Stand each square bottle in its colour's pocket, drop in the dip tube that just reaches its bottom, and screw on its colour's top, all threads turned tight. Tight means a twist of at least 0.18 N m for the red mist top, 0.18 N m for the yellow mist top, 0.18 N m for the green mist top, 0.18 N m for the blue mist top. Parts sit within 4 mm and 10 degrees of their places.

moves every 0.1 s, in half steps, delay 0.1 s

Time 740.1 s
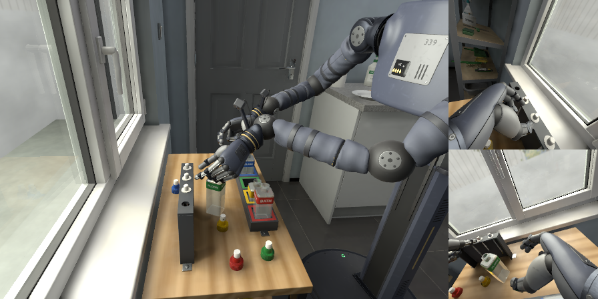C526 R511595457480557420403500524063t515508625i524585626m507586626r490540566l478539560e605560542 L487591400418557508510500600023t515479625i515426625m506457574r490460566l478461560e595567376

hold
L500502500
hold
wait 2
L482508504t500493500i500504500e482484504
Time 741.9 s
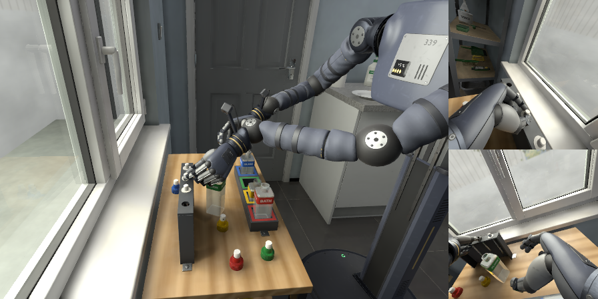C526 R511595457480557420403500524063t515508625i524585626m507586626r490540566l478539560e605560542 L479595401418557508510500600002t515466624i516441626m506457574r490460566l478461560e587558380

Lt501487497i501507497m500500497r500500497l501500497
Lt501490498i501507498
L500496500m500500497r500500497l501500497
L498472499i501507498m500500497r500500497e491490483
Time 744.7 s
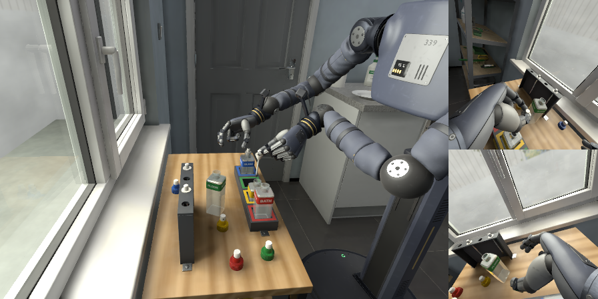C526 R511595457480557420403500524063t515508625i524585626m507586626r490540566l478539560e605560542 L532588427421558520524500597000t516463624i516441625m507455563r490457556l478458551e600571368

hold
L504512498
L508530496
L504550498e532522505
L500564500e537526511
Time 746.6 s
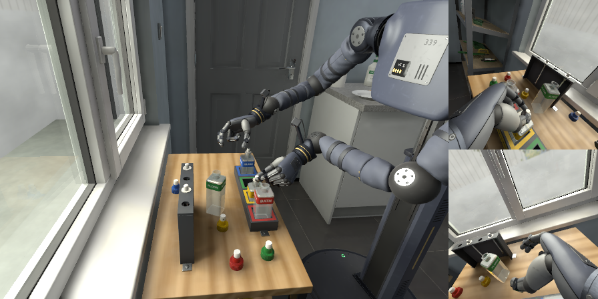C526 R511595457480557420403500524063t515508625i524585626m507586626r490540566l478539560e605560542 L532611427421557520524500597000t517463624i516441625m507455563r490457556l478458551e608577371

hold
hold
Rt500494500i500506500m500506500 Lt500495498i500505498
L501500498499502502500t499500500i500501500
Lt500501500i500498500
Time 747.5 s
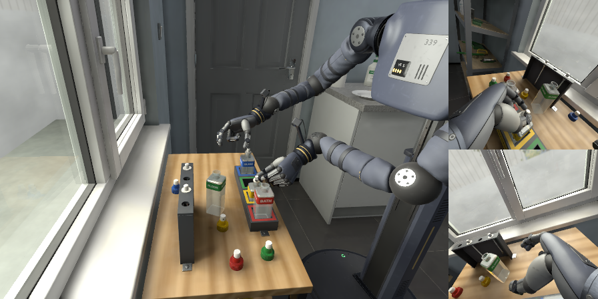C526 R511595457480557420403500524074t515502625i524591626m507591626r490540566l478539560e605560541 L533611427420557520525501597006t517467625i516437625m507455563r490457556l478458551e608577370

R486510441511514496500e489562433 L523460487501502498500m500502507r500501504l500501504e526514480
R477512416515520494500 L530454468501514498500m500501507r500503504l501502504e551522451
R475512405516522495500 L533458447500524500500t499501500m499499506r500502504l500501504e551512413
R480510416515518497500 L531466438502530501500r500501505l501501504e535494390
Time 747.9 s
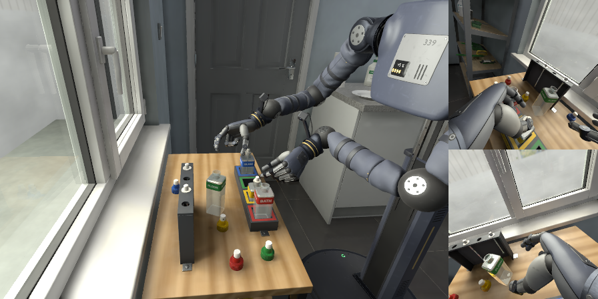C526 R507598443474564428406501534074t515502625i524591626m507591626r490540566l478539560e601575521 L538603423423558526532500595015t516475625i515432625m507457571r490460562l479461556e616580359

R484508436511514496500 L527476440502532501500m500500502e527480384
R490504467 L525482446499532502500m500500502e526468388
L524482450499530502500e527460397
L520484458500526500500m500499501e524462414
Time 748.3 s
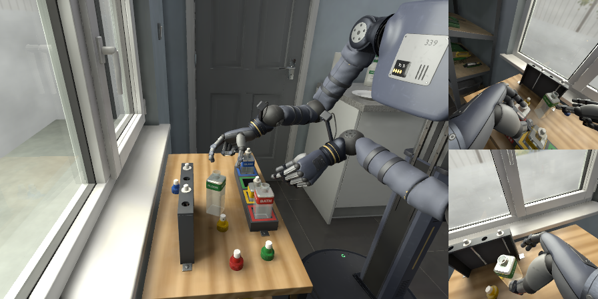C526 R504600432470569435409500542074t515502625i524591626m507591626r490540566l478539560e598580509 L544597410431557543553500585016t515475625i515432625m506457574r490460566l479461559e622573335

R502500501502500501500 L515488468500518500500e518470438
L506494482500510500500
hold
hold
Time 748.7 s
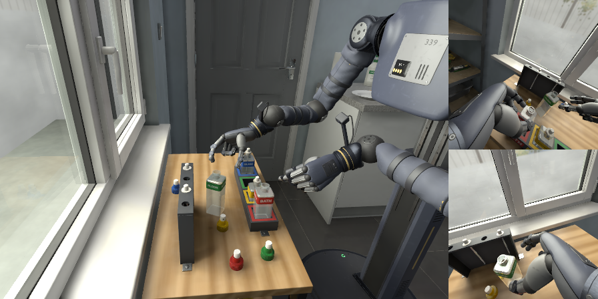C526 R504600432469570435409499542074t515502625i524591626m507591626r490540566l478539560e598580509 L547595404436557551563500578016t515475625i515432625m506456574r490460566l479461559e624569326

hold
hold
L501500498
hold
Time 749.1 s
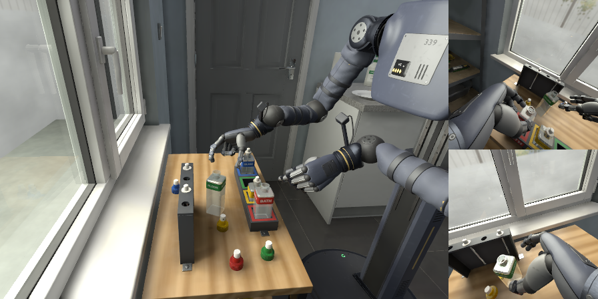C526 R504600432469570435409500542074t515502625i524591626m507591626r490540566l478539560e598580509 L547595405436557551563500578016t515475625i515432625m506456574r490460566l479461559e624569326

hold
hold
R494516488500498500500t500504500i500496500m500495500
R485532473500494500500
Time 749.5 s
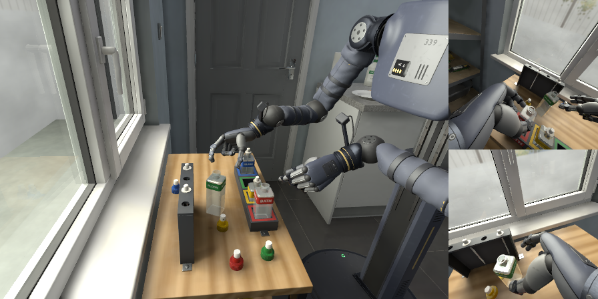C526 R503601431470569435409500542073t515503625i524590626m507590626r490540566l478539560e598580508 L547595405436558551563500578016t515475625i515432625m506456574r490460566l479461559e624569326

R480540461500494500500t500504500i500496500m500495500
R477542454500494500500t500504500i500496500m500495500
R481534460500496500500t500504500i500496500m500495500
R487522467500498500500t500504500i500496500m500495500
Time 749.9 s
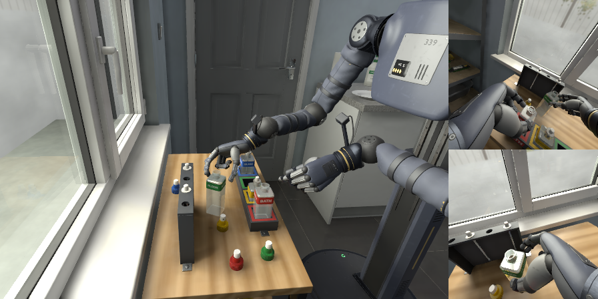C526 R499610422473569433407500537061t515508625i524585626m507583626r490540566l478539560e594581500 L547595404436558551563500578016t515475625i515432625m506456574r490460566l479461559e624569326

R494510482t500504500i500495500m500495500
R498504496t500504500i500495500m500494500
R500500500t500504500i500495500m500494500 L500500500
Rt500504500i500495500m500494500
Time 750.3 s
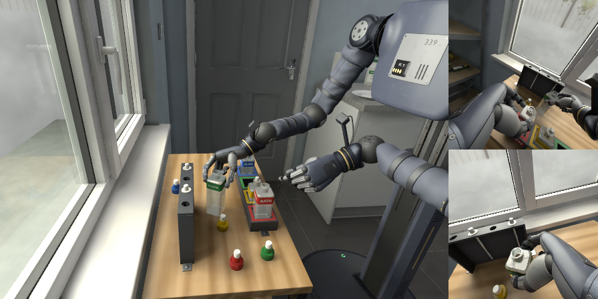C526 R498611420473569433407500537050t515513625i524579626m507576626r490540566l478539560e593582497 L547595405436557551563500578016t515475625i515432625m506456574r490460566l479461559e625569326

Rt500499500i500494500m500499500
Rt500499500i500494500
Rt500501500i500499500m500498499
Rt501508499i499499499m500495498l501500499
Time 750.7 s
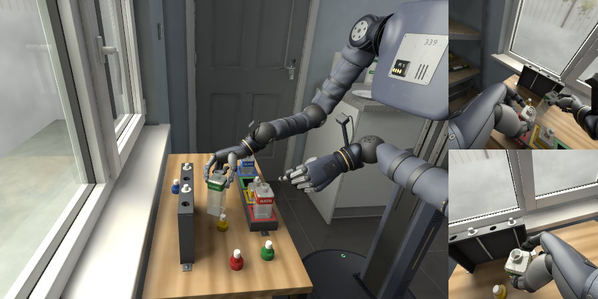C526 R498611420473569433407500537048t515511625i524574626m507575626r490540566l478539560e594582497 L547595404436557551563500578016t515475625i515432625m506456574r490460566l479461559e625569326

Rt501514498i499496499m500493498r500500497l501501497
R500494500t501517498i499493499m499492498
R502470501500502500500t500515498r500500497l501500497
R505444504500506500500t500515498i499492499m500491498r500500497l501500498
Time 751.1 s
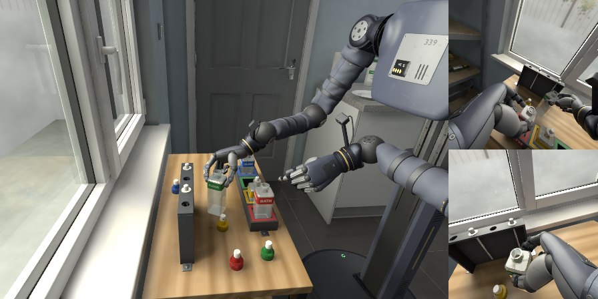C526 R498608420473569433407500538045t515514624i524574625m506574625r490540563l479539557e593582498 L547595404436558551563500578016t515475625i515432625m506456574r490460566l479461559e625569326

R513428510500518497500l500500498e505504494
R520422516500528497500t501515498r500500497l500500498e512508479
R525430520502534497500e517512468
R530444523501536496500i500493499r500501497l500501498e520512465
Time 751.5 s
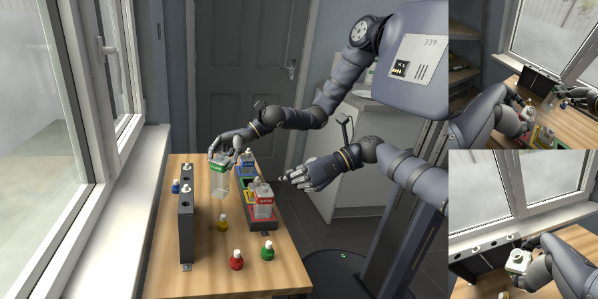C526 R502593424462570440416501554044t515514624i523573625m507573625r490540559l479539554e596583494 L547595404436557551563500578016t515475625i515432625m506456574r490460566l479461559e625569326

R533462529501536496500e519508479
R537480534500536497500e515506494
R542492538500536497500m499492498r500501499l500501498e517506501
R542498540501536496500e512502507
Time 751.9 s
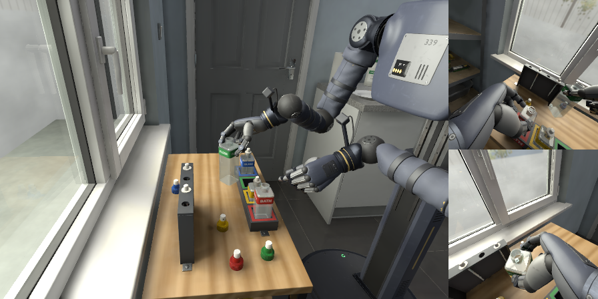C526 R509587431449571452434503575044t515514624i524573626m507573625r490541557l478541552e600585491 L547595404436558551563500578016t515475625i515432625m506456574r490460566l479461559e625569326

R543500539501534496500e514504501
R543502539500534497500r500501499l500501500e514504501
R542502538500536497500e508502503
R540502539500536497500e511502496 L500500500
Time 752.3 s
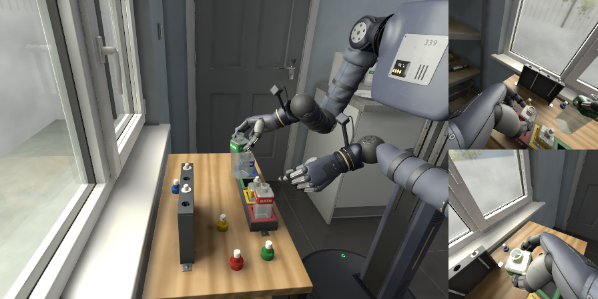C526 R518587441440572466456505590044t515514624i524573626m506573625r490542556l478542551e602585492 L547595404436557551563500578016t515475625i515432625m506456574r490460566l479461559e624569326

R540502539498536496500e522506484
R540506536498536496500e528508481
R535524530500532497500e528506484
R526544523500528497500e530506488
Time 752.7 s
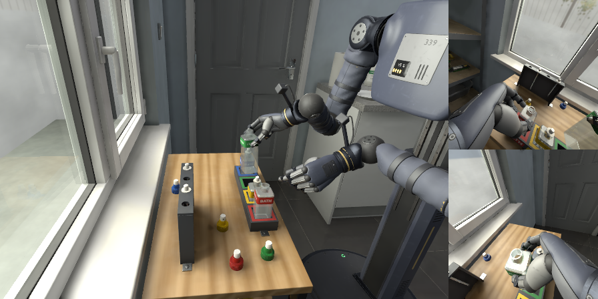C526 R527589449435574482481507598044t515514624i524573626m506573625r490542556l478542551e608587489 L547595404436557551563500578016t515475625i515432625m506456574r490460566l479461559e625569326

R515552514500518497500e526504495
R506550505e520502503
R502532501500502500500
hold
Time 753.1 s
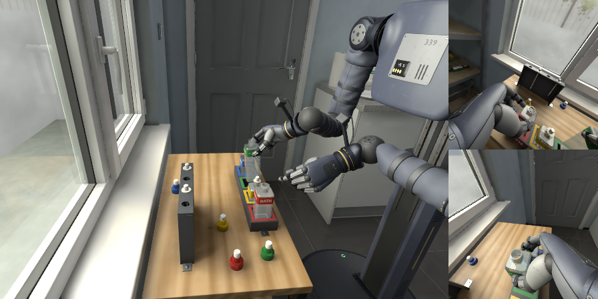C526 R528599451434574487489507599044t515514624i524573626m506573625r490542556l478542551e612587489 L547595404436558551563500578016t515475625i515432625m506456574r490460566l479461559e625569326

hold
R498498499
R498500499
R499506502
R499512502502502501500
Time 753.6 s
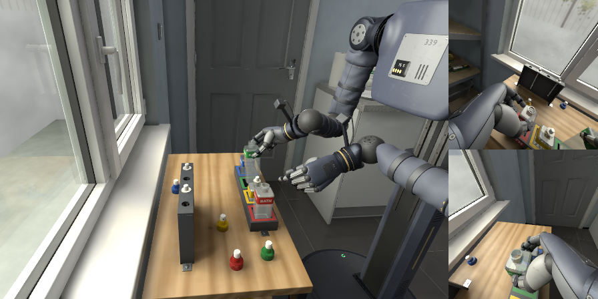C526 R528600451434574487489508599044t515514624i524573626m506573625r490542556l478542551e613587489 L547595404436558551563500578016t515475625i515432625m506456574r490460566l479461559e625569326

R498514503
R499510502500502500500
R498506503502500501500
R496506502503500502500
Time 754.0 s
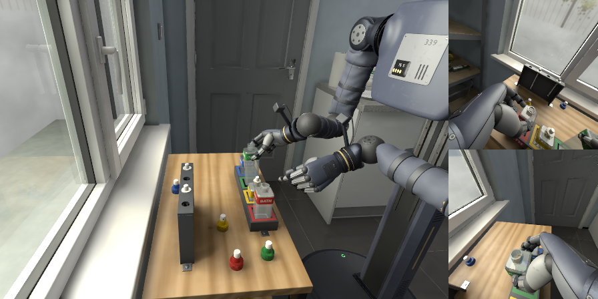C526 R528602451434574489491507599044t515514624i524573626m506573625r490542556l478542551e613587489 L547595404436558551563500578016t515475625i515432625m506456574r490460566l479461559e625569326

R501508498505500506500
R509512492507500511500
R512520491507500511500
R512524491505500506500
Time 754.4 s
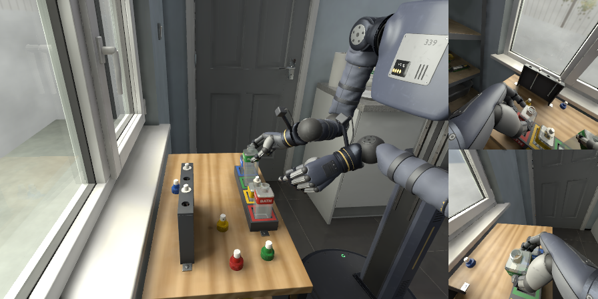C526 R528605451430570492490502600044t515514624i524573626m506573625r490542556l478542551e615587489 L547595404436558551563500578016t515475625i515432625m506456574r490460566l479461559e625569326

R508522493
R504516498
R502510501
hold
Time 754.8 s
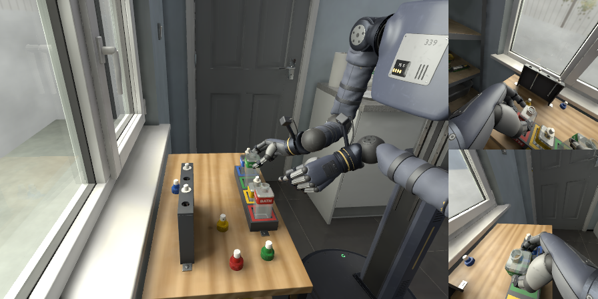C526 R530609450428569493490500600044t515514624i524573626m506573625r490542556l478542551e616588489 L547595404436558551563500578016t515475625i515432625m506456574r490460566l479461559e625569326

hold
R500498500
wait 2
Rt500508499i499496499m500496499 Lt500505500i500495500
R500500500499502502500t501500500i500499500m500499500
